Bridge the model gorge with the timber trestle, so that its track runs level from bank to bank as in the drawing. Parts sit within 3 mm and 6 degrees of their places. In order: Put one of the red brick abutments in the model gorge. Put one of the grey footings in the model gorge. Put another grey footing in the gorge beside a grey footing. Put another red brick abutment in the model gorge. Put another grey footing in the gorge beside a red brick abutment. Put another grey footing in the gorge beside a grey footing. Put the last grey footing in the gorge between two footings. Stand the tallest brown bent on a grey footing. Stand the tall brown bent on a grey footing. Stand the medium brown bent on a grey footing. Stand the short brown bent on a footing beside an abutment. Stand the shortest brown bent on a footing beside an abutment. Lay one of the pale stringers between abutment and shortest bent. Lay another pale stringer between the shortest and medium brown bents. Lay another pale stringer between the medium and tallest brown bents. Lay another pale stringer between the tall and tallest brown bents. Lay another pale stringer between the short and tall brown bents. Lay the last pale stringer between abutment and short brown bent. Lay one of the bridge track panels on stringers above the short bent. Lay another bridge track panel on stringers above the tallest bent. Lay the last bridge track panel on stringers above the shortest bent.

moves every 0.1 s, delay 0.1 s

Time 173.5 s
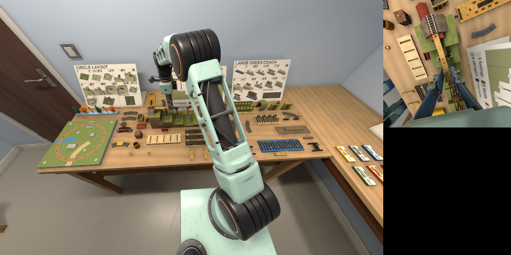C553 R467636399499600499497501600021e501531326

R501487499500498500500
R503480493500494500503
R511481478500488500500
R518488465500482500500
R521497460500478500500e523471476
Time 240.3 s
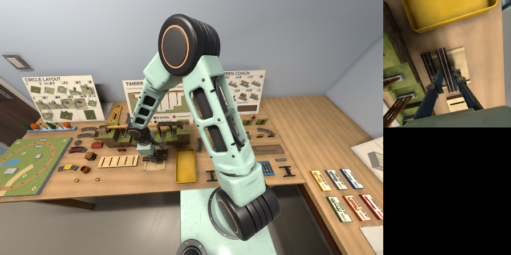C553 R447664328499600500505500400025e499524318

R500495500
R500497500
R500499500
hold
hold
R499489501
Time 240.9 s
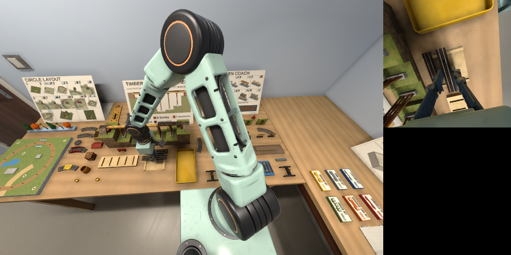C553 R447663327500600500505500400025e500523318

R499476503
R497463508
R495457514
R492456522499499500500
R489460528
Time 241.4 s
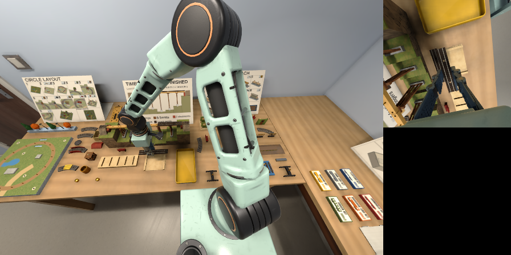C553 R445645332499600500505500400025e509516313

R486463535
R485467539
R485472542500500499500
R484477543
R485491539501499500500
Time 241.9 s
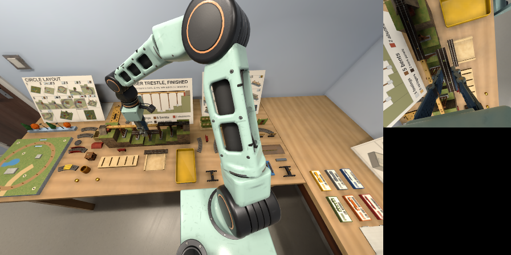C553 R438627353500600499506499400025e508521319

R488504532
R492513519
R497516507
R500511501
hold
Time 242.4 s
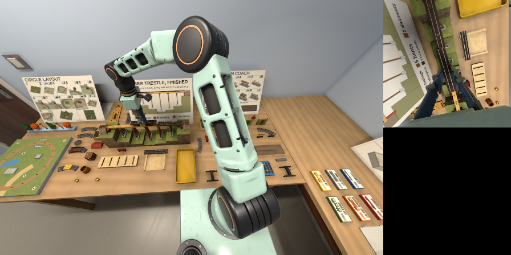C553 R434630364500600499507499400025e504527324

hold
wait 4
R500501499
R500503499
R500505499
R500504500
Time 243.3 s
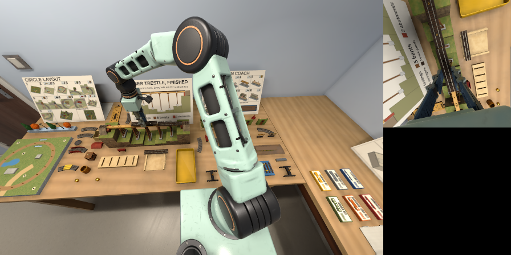C553 R433631364499600500507500400025e504528324

R500503500
R500503500
R500503500
R501503500
R501504500
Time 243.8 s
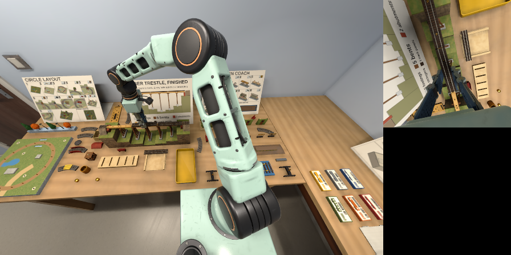C553 R434633364499600500507500400025e504528325

hold
hold
hold
R500500500500500500515
R500500500500500500508
hold
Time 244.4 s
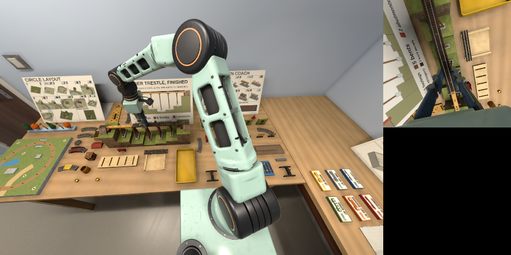C553 R434634364499600500507500400029e504528325

hold
R500497500
R500488499
R503479494
R509477481500500500506
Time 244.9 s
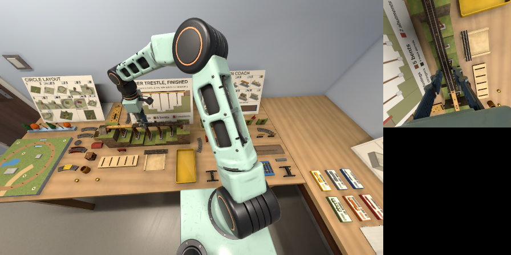C553 R434630363499600500507500400034e505526323

R516483468e518477481
R519496462499501500500e518478480
R519511461499501500497e512482481
R516527466e505491490
R513537475
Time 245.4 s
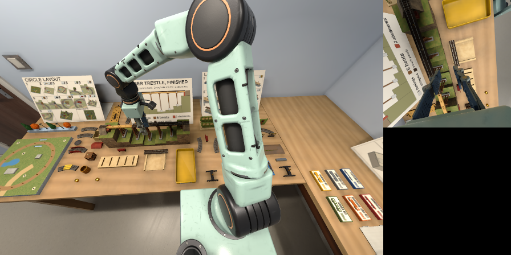C553 R442629345499600500506500400037e512515313

R509544484499501499500
R505545490
R502542494
R501534498
R501525499
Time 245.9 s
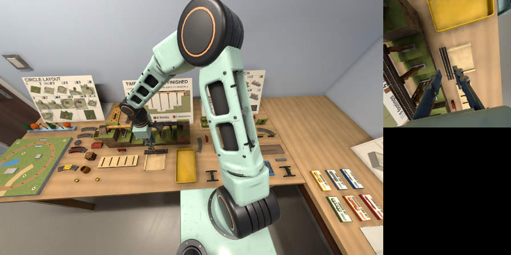C553 R446652338500600499505499400037e506522319

R500516500
R500507500
hold
hold
hold
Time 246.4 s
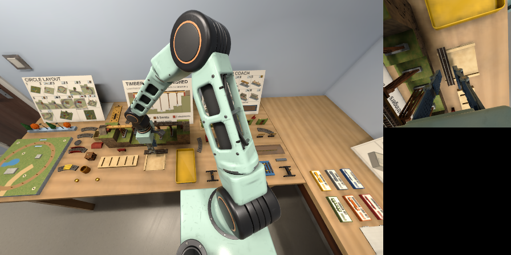C553 R446658338500600499505499400037e504524321

hold
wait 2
R501507501
R501514501
R500518500
R500516500
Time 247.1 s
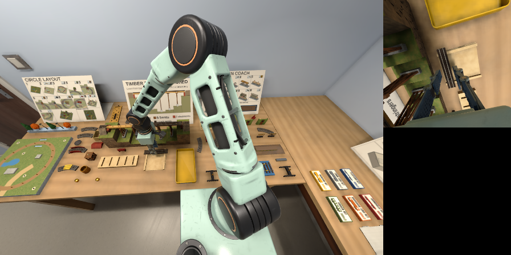C553 R446663338500600499505499400037e502527322

R501512500
R500506500
hold
hold
R500500500500500500483
hold
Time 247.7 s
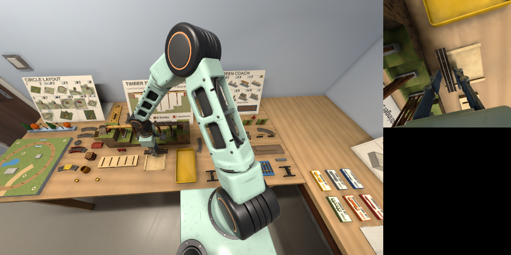C553 R446666338500600499505499400037e500529324

hold
hold
hold
hold
R500499500500500500492
R500495500
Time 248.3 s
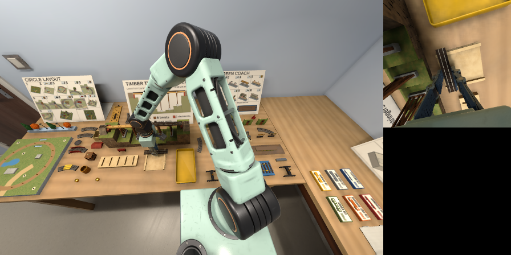C553 R446666338500600499505499400025e501529324

R500492500
R500492500
R500494500
hold
hold
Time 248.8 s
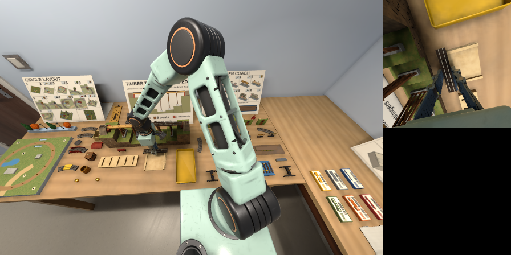C553 R446663338500600499505499400025e502527322

hold
R500489500
R499477501
R498465501
R494457502
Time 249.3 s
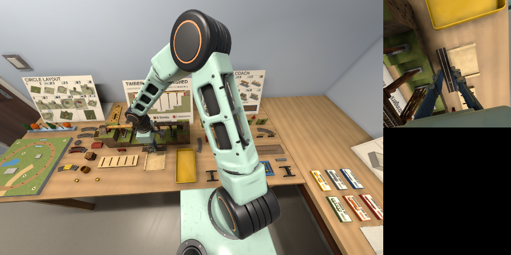C553 R446653339500600500505500400025e506522319

R490454505
R485454507
R477458511
R470464514
R464473517e484513509
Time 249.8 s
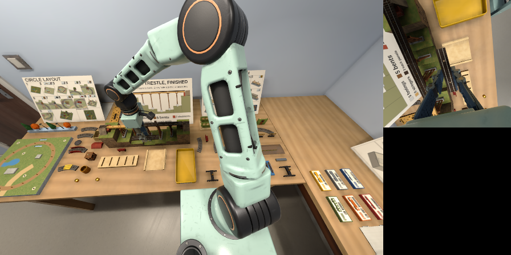C553 R436629344500600499505499400025e507518314

R459482519e477520514
R455490522501500500500e470527515
R454497522
R454501522
R455503522
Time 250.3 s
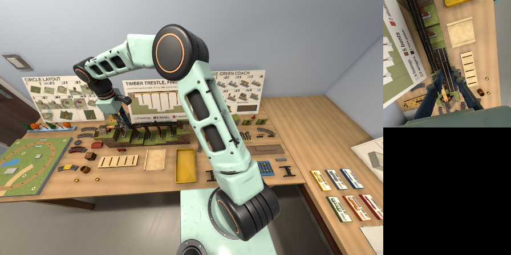C553 R413623355501600499505498400025e490533322

R460507519
R467511515
R481514509
R493515504
R499509501
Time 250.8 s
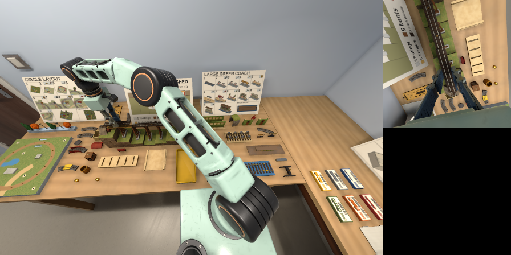C553 R399629362500600499505499400025e476549323

hold
hold
hold
R500501500
hold
hold
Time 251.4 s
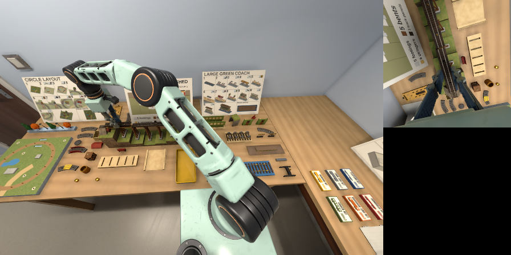C553 R399630362500600499505499400025e476549323

hold
R500501500
R500503500
R501505500
R501506500
R500504500
R500503500
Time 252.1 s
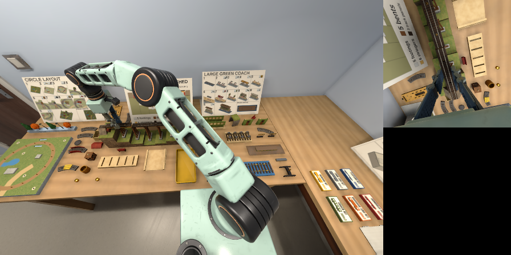C553 R399632362500600499505499400025e477550323

R500503500
R500503500
R500503500
R500503500
hold
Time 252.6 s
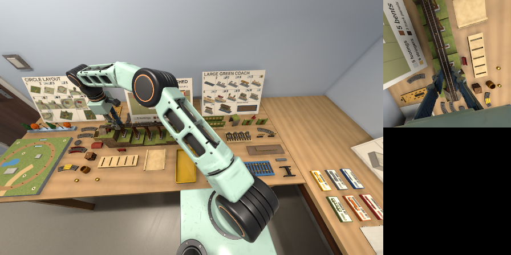C553 R399634362500600499505499400025e477550324

hold
hold
R500502500500500500514
R500502500500500500508
hold
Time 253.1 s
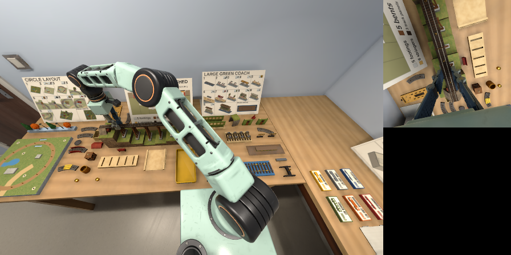C553 R399634362500600499505499400029e476550324

hold
R500496500
R500487500
R500476500500500500540
R500465498500500500540
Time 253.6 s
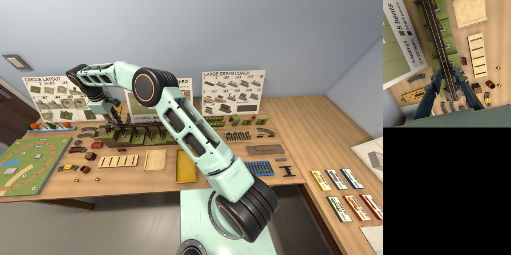C553 R399629362500600499505499400035e477548323

R500458495500500500540
R500456488501500500540
R501461480500500499540
R502472468500500499540
R503485462500500500500
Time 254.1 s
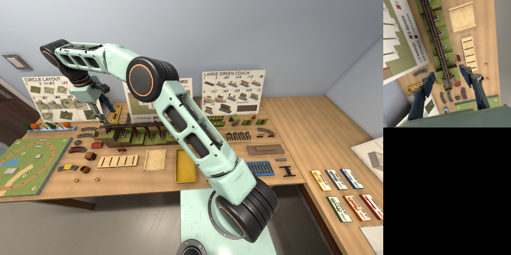C553 R399609355500600500505500400083e479537316

R503494463
R502499470e509486493
R501501478
R501500486
hold
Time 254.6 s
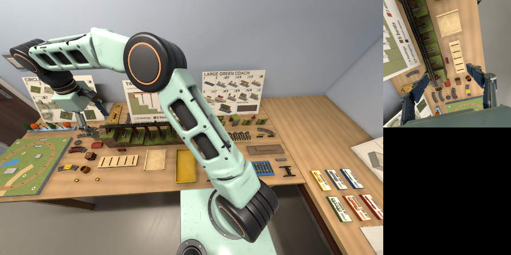C553 R400607339500600501505501400110e484529312

R500500498
hold
hold
hold
hold
